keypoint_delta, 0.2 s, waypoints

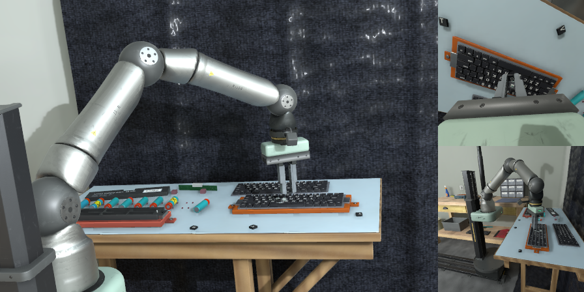R 124 492 1577, 0 100 0, -98 0 -21, 14. Camera 548, -2 23 97, 99 10 0

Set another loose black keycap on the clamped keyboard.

R495500514495501491503501510
